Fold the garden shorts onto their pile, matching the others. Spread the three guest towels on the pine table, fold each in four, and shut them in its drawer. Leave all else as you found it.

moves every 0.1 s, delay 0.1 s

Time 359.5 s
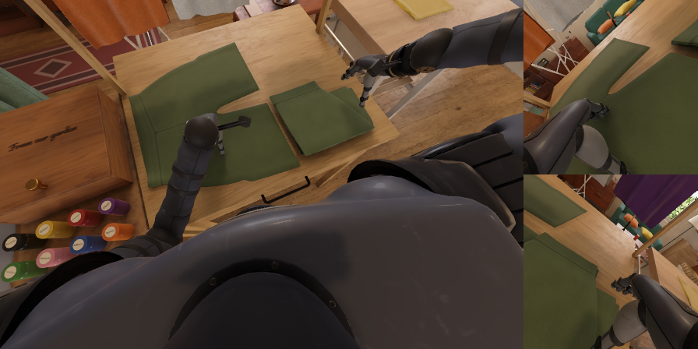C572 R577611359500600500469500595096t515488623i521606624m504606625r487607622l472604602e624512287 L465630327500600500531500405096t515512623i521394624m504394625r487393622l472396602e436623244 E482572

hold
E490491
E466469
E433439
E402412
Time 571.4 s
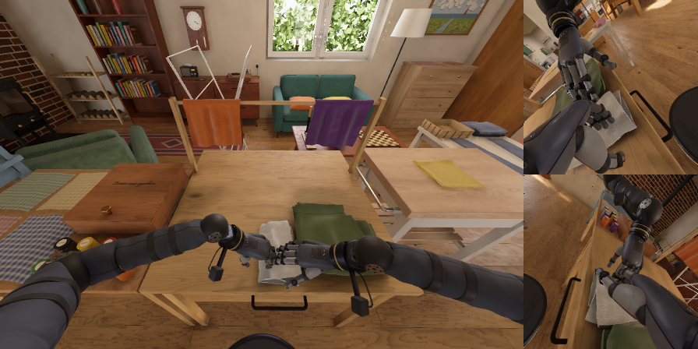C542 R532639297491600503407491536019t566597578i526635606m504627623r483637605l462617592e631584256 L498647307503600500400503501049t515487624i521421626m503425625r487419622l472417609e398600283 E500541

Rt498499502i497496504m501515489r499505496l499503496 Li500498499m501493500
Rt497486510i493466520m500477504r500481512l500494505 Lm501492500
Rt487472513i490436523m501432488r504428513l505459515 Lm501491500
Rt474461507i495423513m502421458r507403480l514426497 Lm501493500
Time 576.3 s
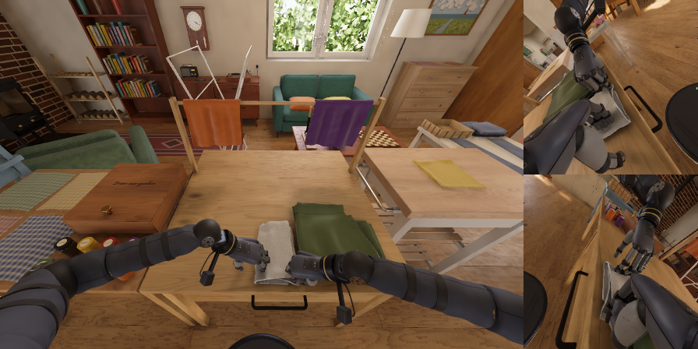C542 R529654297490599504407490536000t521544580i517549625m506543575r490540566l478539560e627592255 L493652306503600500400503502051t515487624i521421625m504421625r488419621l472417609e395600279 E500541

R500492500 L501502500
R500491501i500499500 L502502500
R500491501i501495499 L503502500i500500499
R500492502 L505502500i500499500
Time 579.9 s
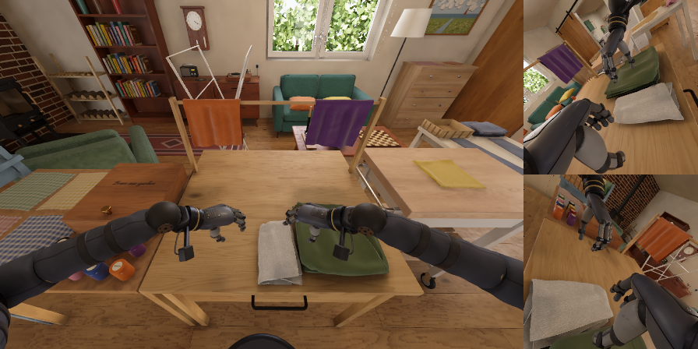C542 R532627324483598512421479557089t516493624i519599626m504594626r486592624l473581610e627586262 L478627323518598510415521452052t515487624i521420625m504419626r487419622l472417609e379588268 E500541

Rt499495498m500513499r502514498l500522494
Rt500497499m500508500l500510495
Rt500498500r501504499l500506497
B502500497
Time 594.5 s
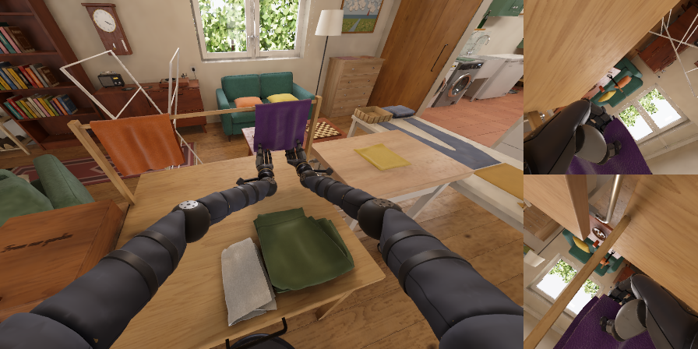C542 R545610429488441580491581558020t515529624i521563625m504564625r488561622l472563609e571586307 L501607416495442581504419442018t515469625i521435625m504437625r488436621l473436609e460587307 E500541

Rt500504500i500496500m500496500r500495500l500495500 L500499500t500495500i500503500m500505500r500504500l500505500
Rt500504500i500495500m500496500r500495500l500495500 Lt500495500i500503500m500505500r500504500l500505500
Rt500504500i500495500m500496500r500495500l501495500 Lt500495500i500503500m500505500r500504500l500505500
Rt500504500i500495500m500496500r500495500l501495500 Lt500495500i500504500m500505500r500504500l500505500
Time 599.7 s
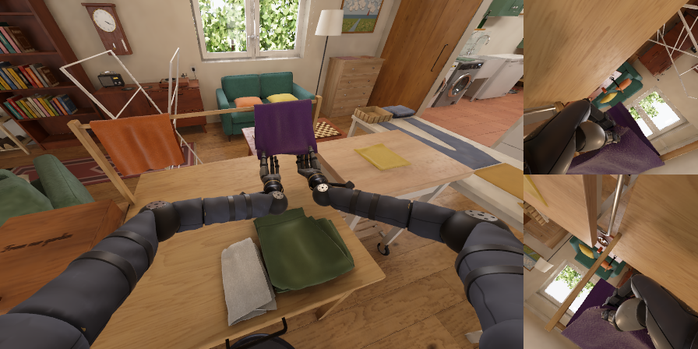C542 R551597397493444582495583556000t515539625i521551626m506551626r488547622l472549609e607579293 L505597388494444583505417444000t517458626i522445627m508450627r487451623l472451609e441588308 E500541

hold
hold
hold
hold
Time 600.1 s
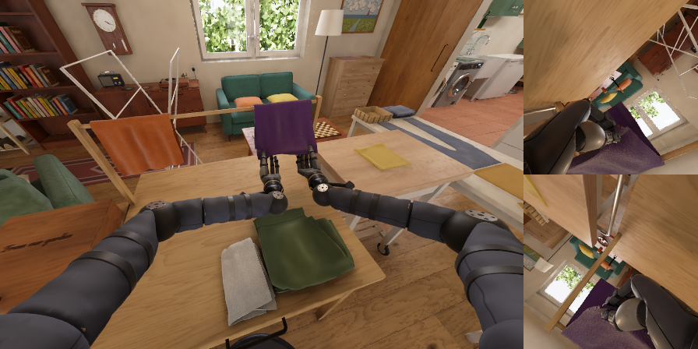C542 R551597397493444582495583556000t515539625i521551626m506551626r488547622l472549609e607579293 L505597388494444583505417444000t517458626i522445627m508450627r487451623l472451609e441588308 E500541

hold
hold
hold
hold
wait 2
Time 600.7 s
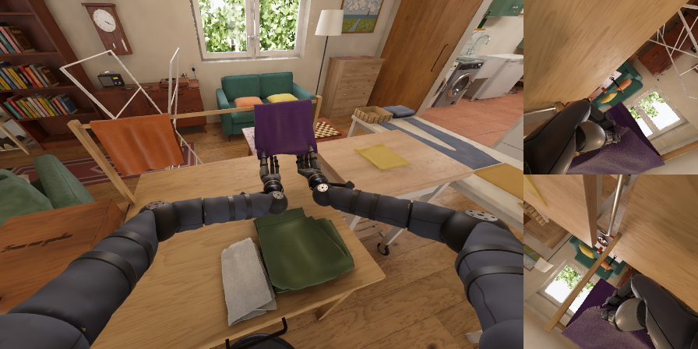C542 R551597397493444582495583556000t515539625i521551626m506551626r488547622l472549609e607579293 L505597388494444583505417444000t517458626i522445627m508450627r487451623l472451609e441588308 E500541

hold
hold
R500493495499500500500 L499493496
R500485490498501500500 L498485491498500499500
R499476484497501500500 L497476486496501499500
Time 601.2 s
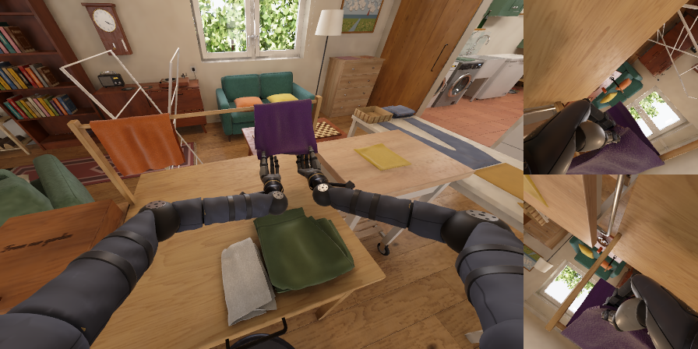C542 R551596395493445583495583555000t515539625i521551626m506551626r488547622l472549609e609577292 L505595387494445583504417445000t517458626i522445627m508450627r487451623l472451609e439587308 E500541

R498469480495501499500 L497470483496502500500
R497466480495502499500e512475497 L495467483496502500500e485483505
R497466480496502500500 L494466483496501500500e487481505
R496466481496502500500 L494466484496501500500
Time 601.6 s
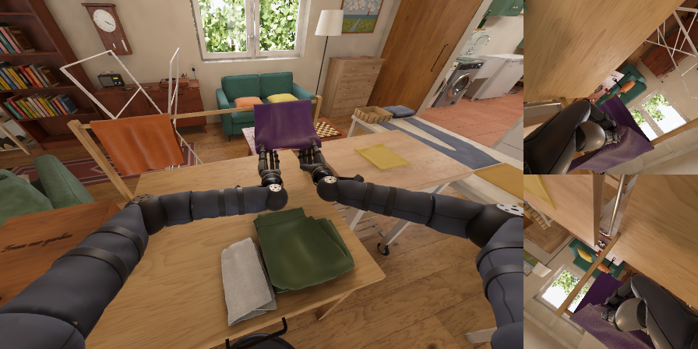C542 R550583387495451587497587549000t515539625i521551626m506551626r488547622l472549609e614567290 L503582380496450587503413451000t517458626i522445627m508450627r487451623l472451609e433580310 E500541

R496465481495502500500 L494466485495501499500
R495464482495502500500 L494464485495501499500
R495463482495502500500 L493463486496501500500
R495462483495501500500 L492463487495501500500
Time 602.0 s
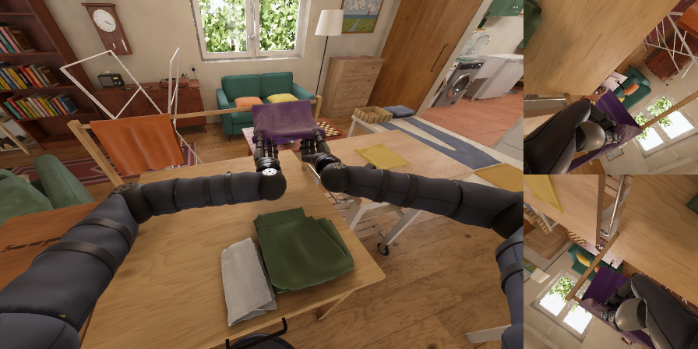C542 R548568379497457590499590543000t515539625i521551626m506551626r488547622l472549609e616558290 L501567373497457590501410457000t517458626i522445627m508450627r487450623l472451609e429572312 E500541

R494462483494501500500 L492463487494501499500
R493461483494501500500 L492462487494501499500
R492460484494501500500 L491462488495501500500
R492460484494501500500 L490461488495500500500
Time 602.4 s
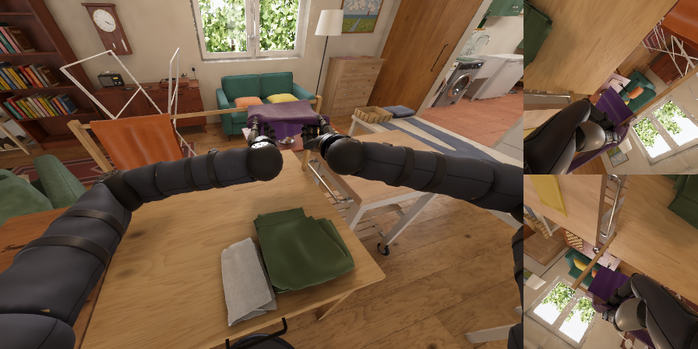C542 R545552372498466594499594534000t515539625i521551626m506551626r488547622l472549609e615548291 L497551368499466594500406466000t517458626i522445627m508450627r487450623l472451609e427563313 E500541

R491460484494501500500e491469503 L490461489494500500500
R490459485495502500500e489469504 L490460489494501499500
R490458485495502500500 L489459489494501499500
R488458485494501500500 L488459490494501500500
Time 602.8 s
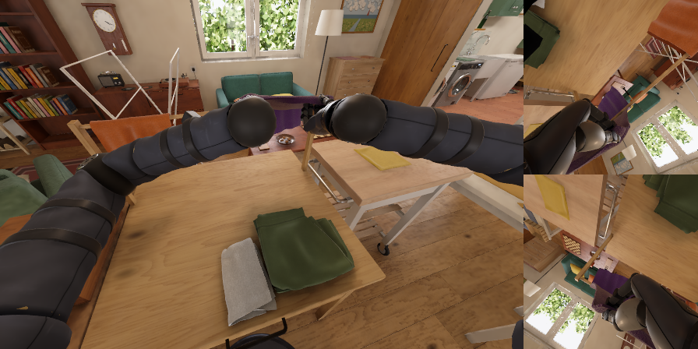C542 R541535365499474596500596526000t515539625i521551626m506551626r488548622l472549609e610535292 L493534363500474597500403474000t517458626i522445627m508450627r487450623l472451609e426553313 E500541

R488459486494501500500 L488460491495501500500e494464496
R491466489495501500500 L490467493496500500500e490460493
R493475492497500500500 L492476495497500500500e490467492
R497487496 L496488498
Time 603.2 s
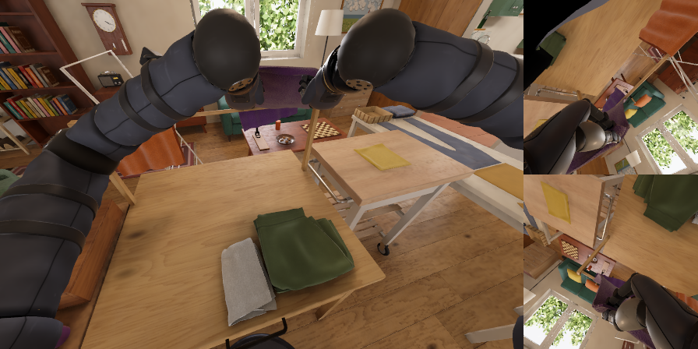C542 R537520360500481598501598519000t515540625i521551626m506551626r488548622l472549609e606527293 L489520360501481598500402481000t517458626i522445627m508450627r487451623l472451609e424541312 E500541

hold
hold
R501500501 L500500501
hold
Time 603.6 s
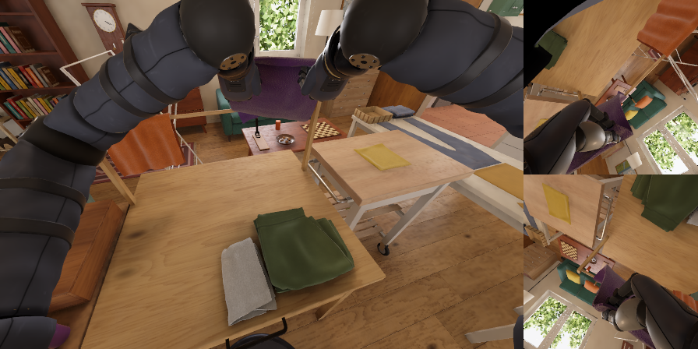C542 R536517359500482598501598518000t515540625i521551626m506551626r488548622l472549609e604525293 L488517359501482598500402482000t517458626i522445627m508450627r487451623l472451609e423537310 E500541

B497500500
B488500500
B473500500
B459500501
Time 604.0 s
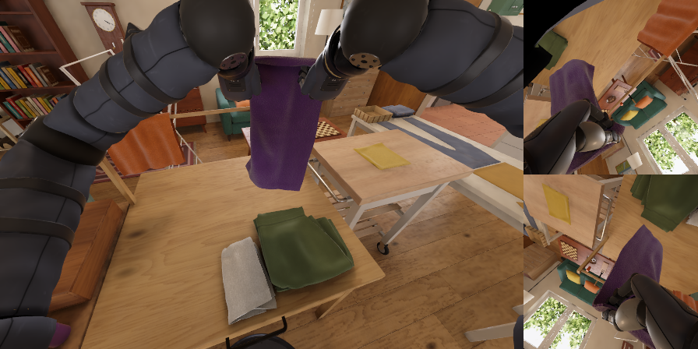C542 R536517359500483598501598517000t515540625i521551626m506551626r488548622l472549609e604524292 L488517359501482598500402482000t517458626i522445627m508450627r487451623l472451609e423537309 E500541

B450500502
B446500502
B448500501
B455500501
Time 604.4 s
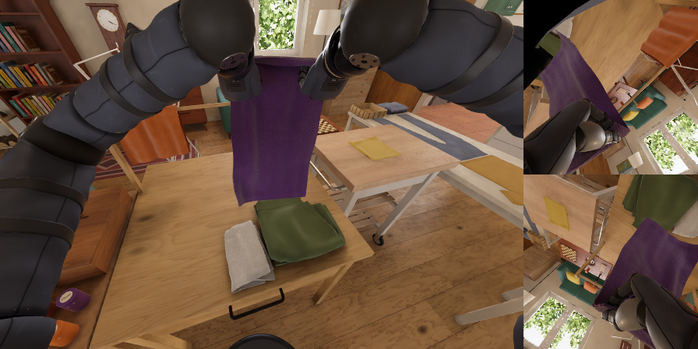C541 R536516359500482598501598518000t515540625i521551626m506551626r488548622l472549609e604525292 L488516359501482598500402482000t517458626i522445627m508450627r487451623l472451609e423537309 E500541

B468500501
B484500500
B495500505
B497500518
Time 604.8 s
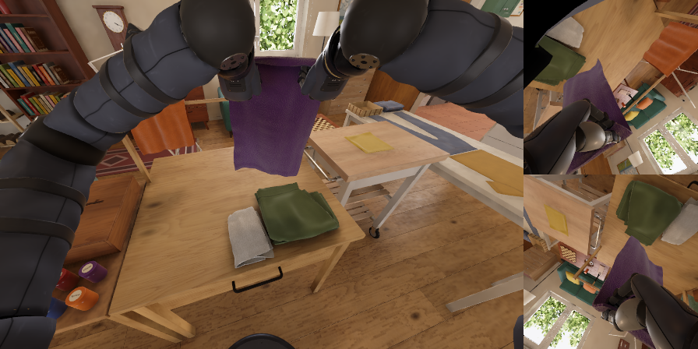C541 R536517359500482598500598518000t515540625i521551626m506551626r488548622l472549609e604525295 L488517359501482598500402482000t517458626i522445627m508450627r487451623l472451609e423537311 E500541

R499502503 L498502503 B495499536
R497499498 L496499498 B492499551
R495497496500500500500 B489499560
R497498497 B489499560
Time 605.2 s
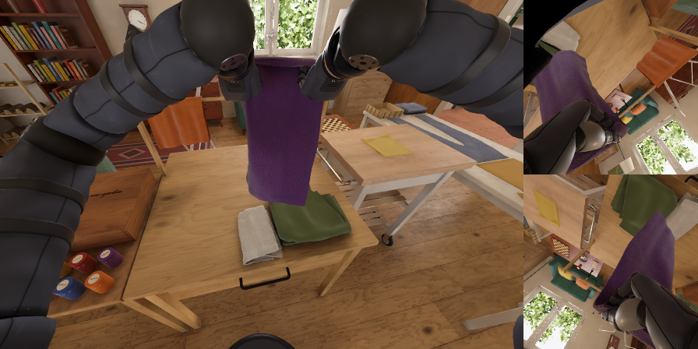C542 R535517359500482598500598518000t515540625i521551626m506552626r488548622l472549609e602525295 L488517359501482598500402482000t517458626i522445627m508450627r487451623l472451609e420537307 E500541

B490499554
B493499542
B496500525
hold
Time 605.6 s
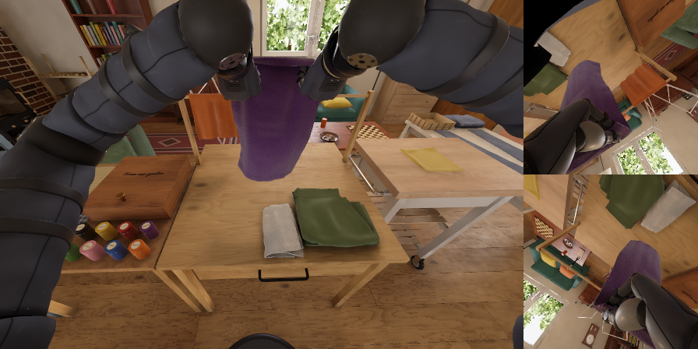C542 R535517359500482598500598518000t515540625i521551626m506552626r488548622l472549609e604525294 L488517359501482598500402482000t517458626i522445627m508450627r487451623l472451609e423537310 E500541

R504500500 L502500501
L502500500
hold
hold
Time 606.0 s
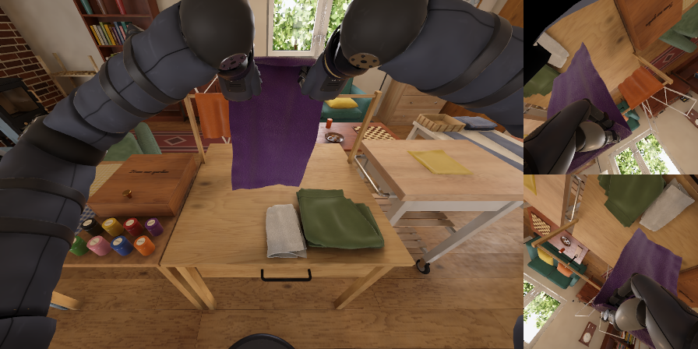C542 R536517359500483598500598517000t515540625i521551626m506552626r488548622l472549609e604525293 L488517359501482598500402482000t517458626i522445627m508450627r487451623l472451609e423537310 E500541

hold
hold
hold
R501500500 L501500500
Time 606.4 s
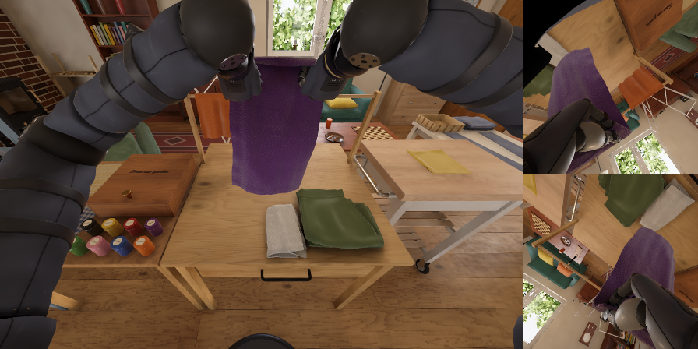C542 R536517359500483598500598517000t515540625i521551626m506552626r488548622l472549609e604525293 L488517359501482598500402482000t517458626i522445627m508450627r487451623l472451609e423537310 E500541

hold
hold
hold
hold
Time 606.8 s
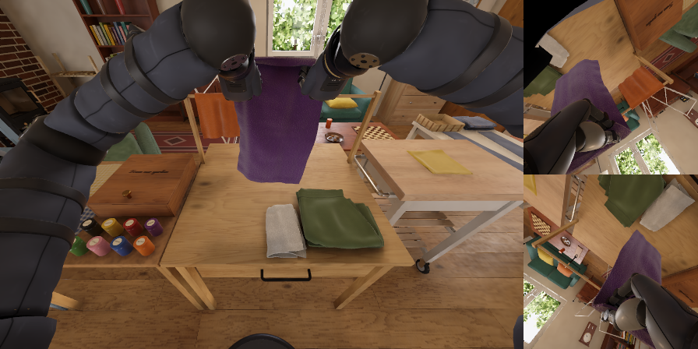C542 R536517359500483598500598517000t515540625i521551626m506552626r488548622l472549609e604525293 L488517359501482598500402482000t517458626i522445627m508450627r487451623l472451609e423537311 E500541

hold
hold
hold
hold
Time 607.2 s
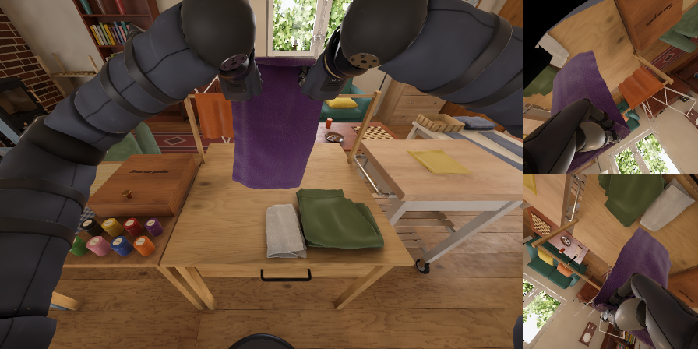C542 R536517359500483598500598517000t515540625i521551626m506552626r488548622l472549609e604525293 L488517359501482598500402482000t517458626i522445627m508450627r487451623l472451609e423537311 E500541

hold
hold
hold
hold
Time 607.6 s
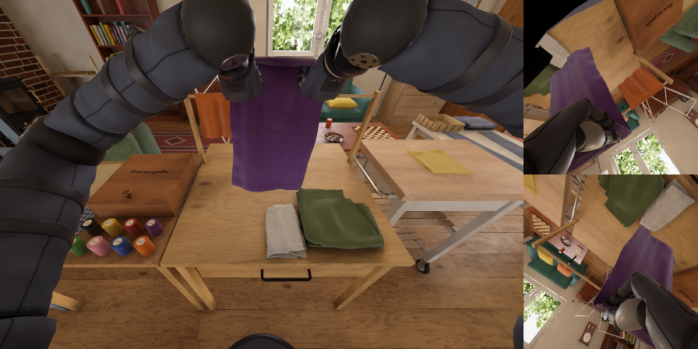C542 R536517359500483598500598517000t515540625i521551626m506552626r488548622l472549609e604525293 L488517359501482598500402482000t517458626i522445627m508450627r487451623l472451609e423537310 E500541

hold
hold
hold
hold
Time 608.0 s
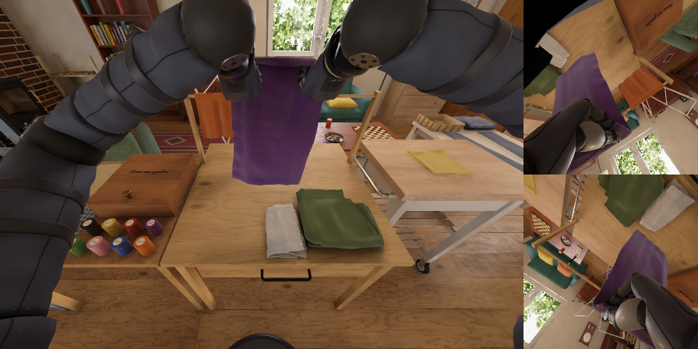C542 R536517359500483598500598517000t515540625i521551626m506552626r488548622l472549609e604525293 L488517359501482598500402482000t517458626i522445627m508450627r487451623l472451609e423537311 E500541

hold
hold
hold
hold
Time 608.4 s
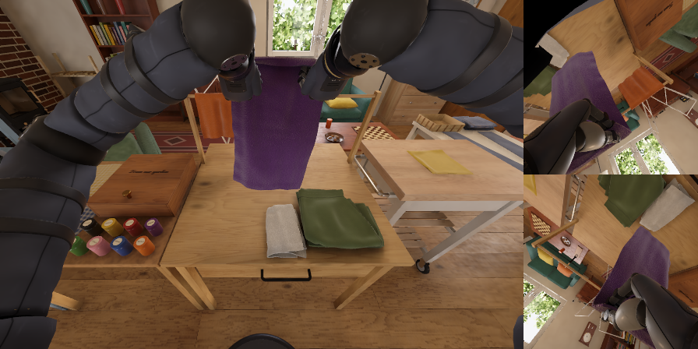C542 R536517359500483598500598517000t515540625i521551626m506552626r488548622l472549609e604525293 L488517359501482598500402482000t517458626i522445627m508450627r487451623l472451609e423537311 E500541

hold
hold
hold
hold
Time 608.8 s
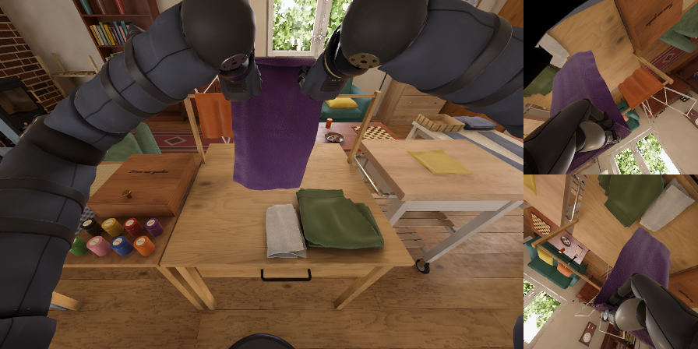C542 R536517359500483598500598517000t515540625i521551626m506552626r488548622l472549609e604525293 L488517359501482598500402482000t517458626i522445627m508450627r487451623l472451609e423537311 E500541

hold
hold
hold
hold
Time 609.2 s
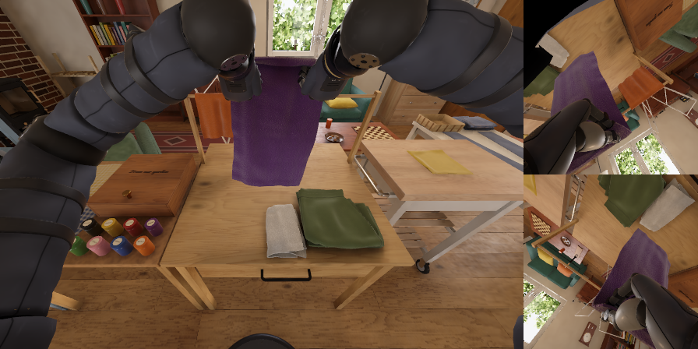C542 R536517359500483598500598517000t515540625i521551626m506552626r488548622l472549609e604525293 L488517359501482598500402482000t517458626i522445627m508450627r487451623l472451609e423537311 E500541

hold
hold
hold
hold
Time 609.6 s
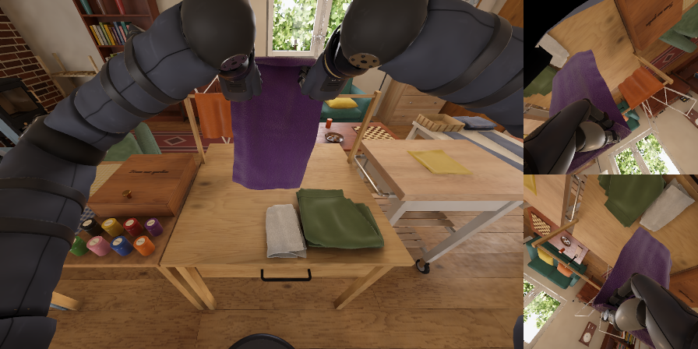C542 R536517359500483598500598517000t515540625i521551626m506552626r488548622l472549609e604525293 L488517359501482598500402482000t517458626i522445627m508450627r487451623l472451609e423537311 E500541

hold
hold
hold
hold
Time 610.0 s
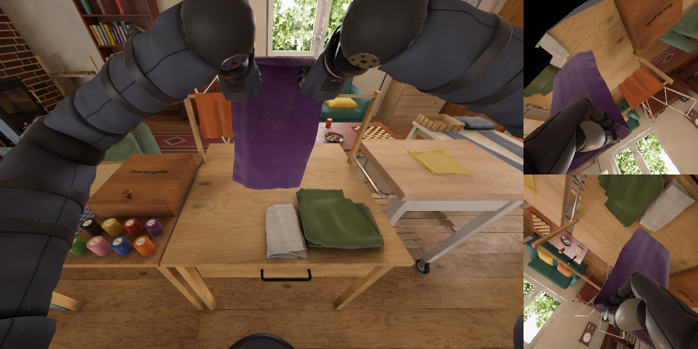C542 R536517359500483598500598517000t515540625i521551626m506552626r488548622l472549609e604525293 L488517359501482598500402482000t517458626i522445627m508450627r487451623l472451609e423537311 E500541

hold
hold
hold
R496501506 L495501506e493496497
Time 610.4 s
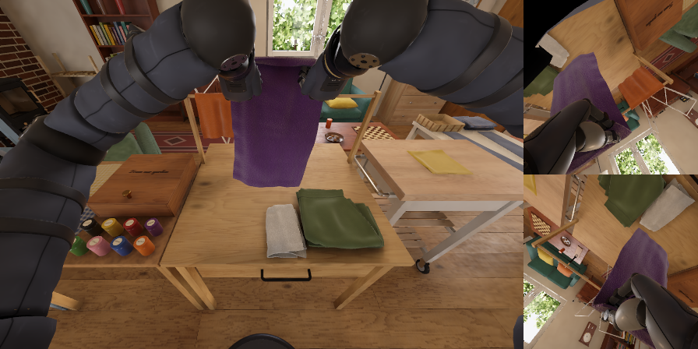C542 R536517359500483598500598517000t515540625i521551626m506552626r488548622l472549609e604525293 L488517359501482598500402482000t517458626i522445627m508450627r487451623l472451609e423537311 E500541

R491503515500499500500 L490503515500499500500e486493494
R485507524499498500500 L485506524499498500500
R482509529499498500500 L481509530499498500500
R481509532499498500500 L480510533499498500500
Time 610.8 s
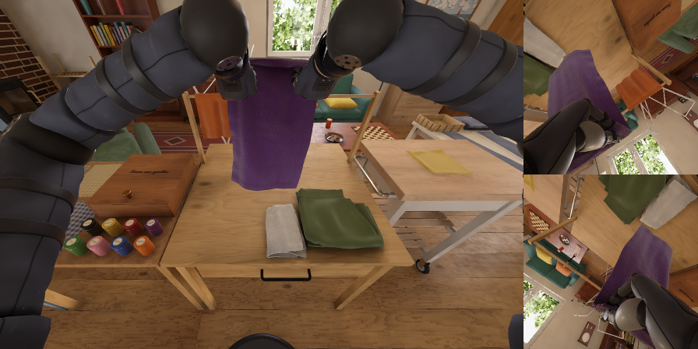C542 R531519367499483599500599517000t515540625i521551626m506552626r488548622l472549609e599526298 L484519367499483598500402483000t517458626i522445627m508450627r487451623l472451609e418537309 E500541

R482510532499497500500 L480510533499498500500
R482510531500497500500 L481510531499498500500
R482511530500497500500 L482510530499497500500
R483511529499497500500 L482511531499497500500
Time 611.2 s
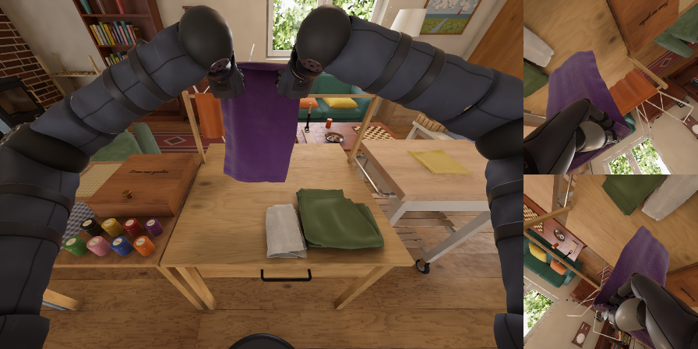C542 R524523379496484599500599516000t515540625i521551626m506552626r488548622l472549609e592528302 L476523379496484599501401484000t517458626i522445627m508450627r487451623l472451609e415540308 E500541

R483512530 L482512531499498500500e500513502
R483512530500498500500 L482513530499498500500
R483513529499497500500 L482513530500498500500
R483513528499497500500 L483513529500498500500
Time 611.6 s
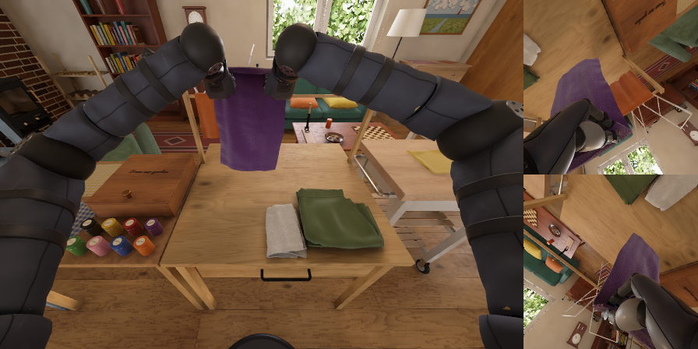C542 R515529394492486599499599514000t515540625i521551626m506552626r488548622l472549609e581532308 L468529394492486599501401486000t517458626i522445627m508450627r487451622l472451609e415545309 E500541

R484513528499497500500 L483514528499498499500
R485514528499497500500 L484514528499498499500
R485515528499497500500 L484515528499497500500
R485516528499498500500 L484516528498497500500
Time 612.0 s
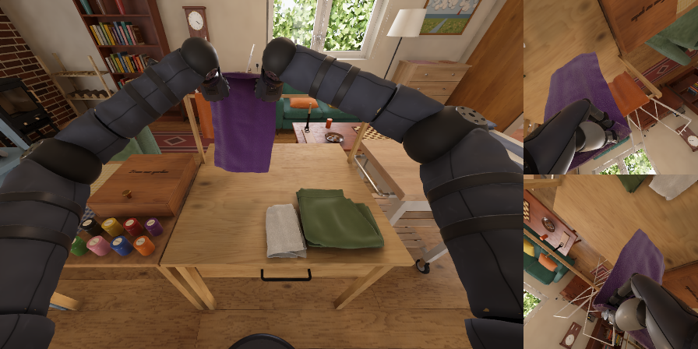C542 R508535406488487599499599512000t515540625i521551626m506552626r488548622l472549609e570536311 L461535407488487598501401487000t517458626i522445627m508450627r487451622l472451609e417547310 E500541

R485517527499498500500 L484517528
R485517526499497500500 L484517527499498500500
R486517526499497500500 L484517526499498500500
R486517526499498500500 L486518526499498500500
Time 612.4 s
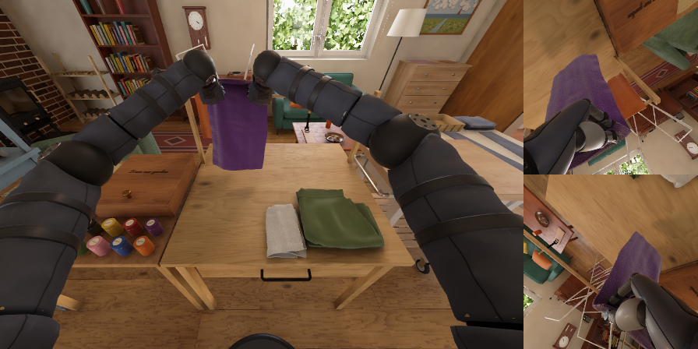C542 R501542418485489598498599511000t516540625i521551626m506552626r488548622l472549609e556540313 L454542419485489598501401489000t517458626i522445627m508450627r487451622l472451609e421549312 E500541

R487518525498498500500 L486519525499498500500
R489515520499498500500 L488515520499498500500
R492510514 L491511514
R497505506500499500500 L496505507
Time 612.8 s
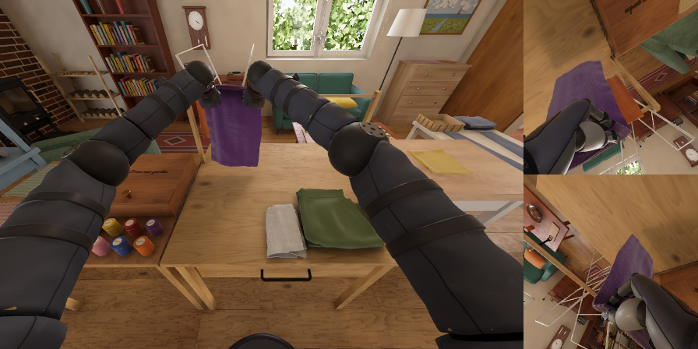C542 R496549427482491598498600509000t516540625i521551626m506552626r488547622l472549609e542542312 L449549428482491598501400491000t517458626i522445627m508450627r487451622l472451609e426550313 E500541

hold
hold
R502500500
hold
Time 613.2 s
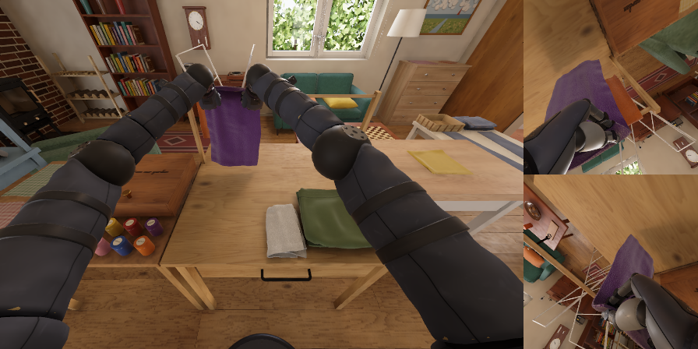C542 R495550429482491598498600509000t516540625i521551626m506552626r488547622l472549609e536542311 L448550430482491598502400491000t517458626i522445627m508450627r487451622l472451609e428550313 E500541

hold
hold
hold
hold
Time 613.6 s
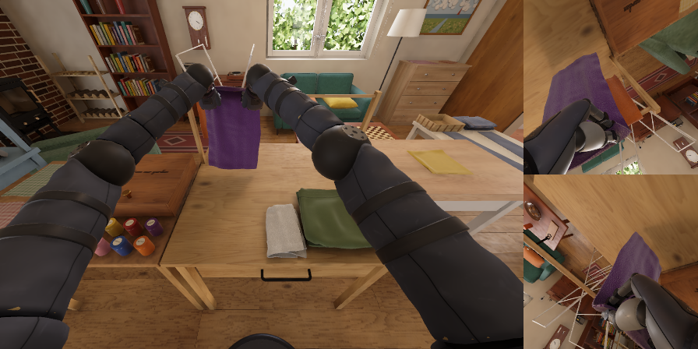C542 R495550429482491598498600509000t516540625i521551626m506552626r488547622l472549609e536542310 L448550430482491598502400491000t517458626i522445627m508450627r487451622l472451609e428550313 E500541

hold
hold
hold
hold
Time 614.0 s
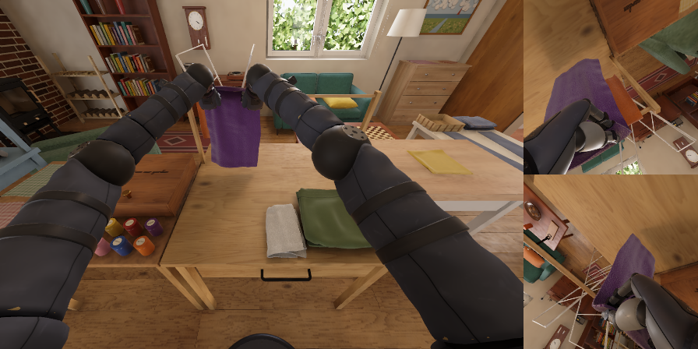C542 R495550429482491598498600509000t516540625i521551626m506552626r488547622l472549609e536542310 L448550430482491598502400491000t517458626i522445627m508450627r487451622l472451609e428550313 E500541

hold
hold
hold
hold
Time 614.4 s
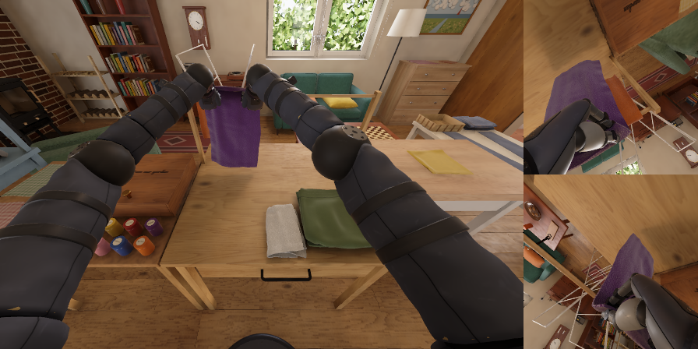C542 R495550429482491598498600509000t516540625i521551626m506552626r488547622l472549609e536542310 L448550430482491598502400491000t517458626i522445627m508450627r487451622l472451609e428550313 E500541

hold
hold
hold
hold
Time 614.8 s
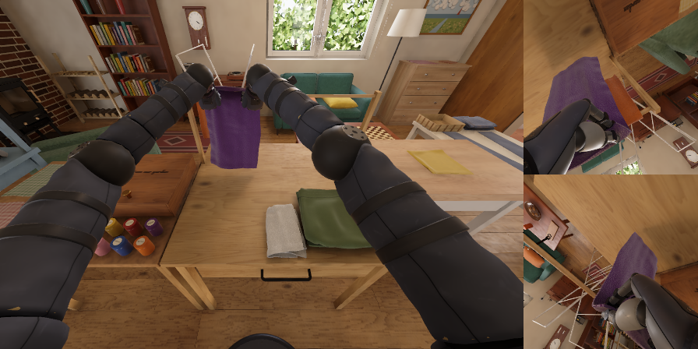C542 R495550429482491598498600509000t516540625i521551626m506552626r488547622l472549609e536542310 L448550430482491598502400491000t517458626i522445627m508450627r487451622l472451609e428550313 E500541

hold
hold
hold
hold
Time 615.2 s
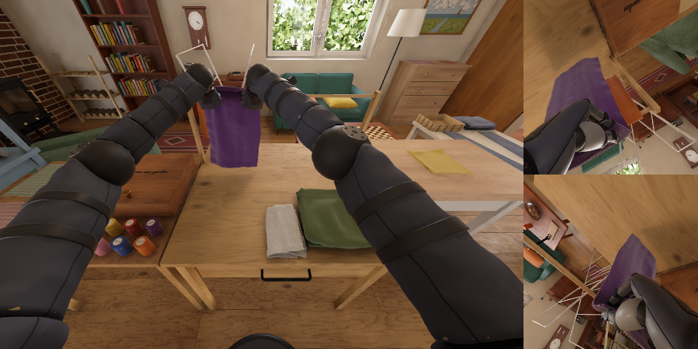C542 R495550429482491598498600509000t516540625i521551626m506552626r488547622l472549609e536542310 L448550430482491598502400491000t517458626i522445627m508450627r487451622l472451609e428550313 E500541

hold
hold
hold
hold
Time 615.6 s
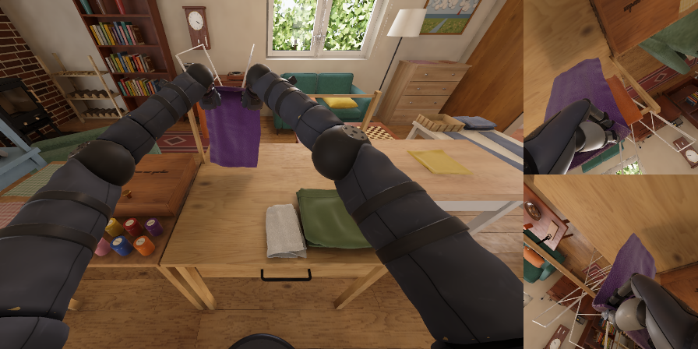C542 R495550429482491598498600509000t516540625i521551626m506552626r488547622l472549609e536542310 L448550430482491598502400491000t517458626i522445627m508450627r487451622l472451609e428550313 E500541

hold
hold
hold
hold
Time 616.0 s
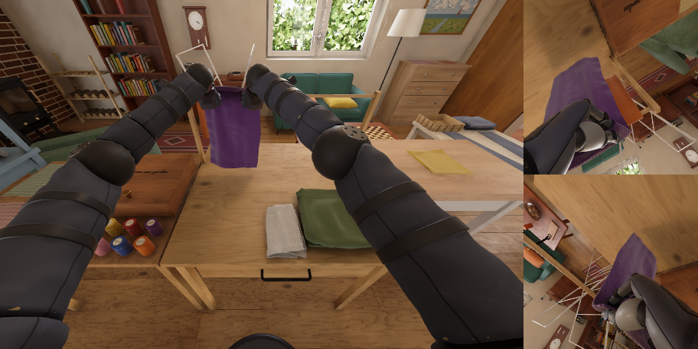C542 R495550429482491598498600509000t516540625i521551626m506552626r488547622l472549609e536542310 L448550430482491598502400491000t517458626i522445627m508450627r487451622l472451609e428550313 E500541

hold
hold
hold
hold
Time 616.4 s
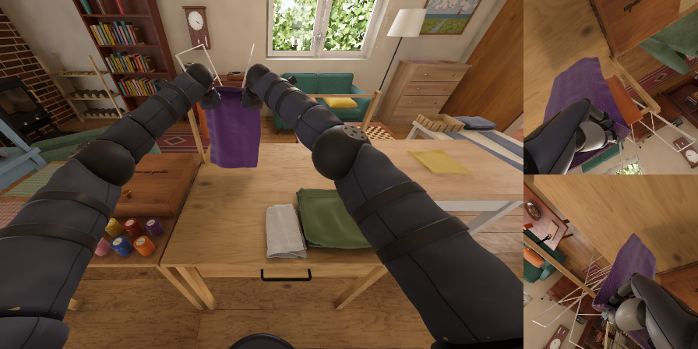C542 R495550429482491598498600509000t516540625i521551626m506552626r488547622l472549609e536542310 L448550430482491598502400491000t517458626i522445627m508450627r487451622l472451609e428550313 E500541

hold
hold
hold
hold
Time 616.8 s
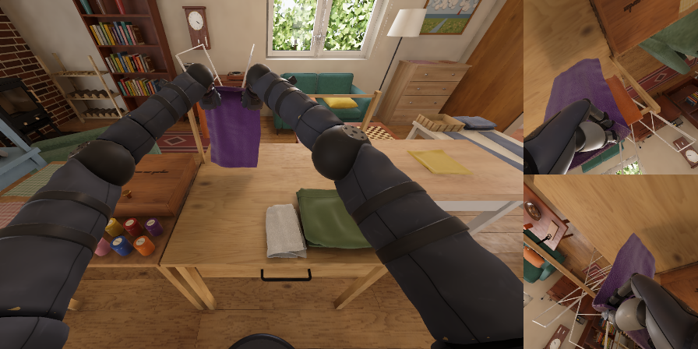C542 R495550429482491598498600509000t516540625i521551626m506552626r488547622l472549609e536542310 L448550430482491598502400491000t517458626i522445627m508450627r487451622l472451609e428550313 E500541

hold
R501502500498500500500 L499504500498500500500
R501504500497500499500 L499509499497500499500
R499506499497500499500 L499513499497499499500
